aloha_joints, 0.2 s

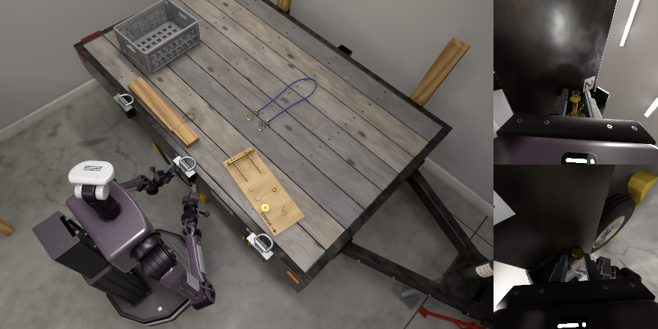R joints 8 32 -63 108 5 -19 139, 418 85 652, 59 70 -39, -55 0 -84, 31. L joints -5 14 1 49 -43 88 58, 440 273 632, 74 -19 65, -66 0 75, 29. Torso joints 553. Base. Camera 80 -594 2246, 36 33 -88, 73 -68 4
[-0.087, 0.246, 0.016, 0.849, -0.743, 1.543, 1.008, 0.26, 0.145, 0.564, -1.096, 1.888, 0.092, -0.335, 2.429, 0.28, 0.553, 0.000, 0.000, 0.000]

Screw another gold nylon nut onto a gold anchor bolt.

[-0.087, 0.247, 0.016, 0.849, -0.744, 1.544, 1.009, 0.27, 0.145, 0.564, -1.096, 1.888, 0.092, -0.335, 2.429, 0.32, 0.553, 0.000, 0.000, 0.000]
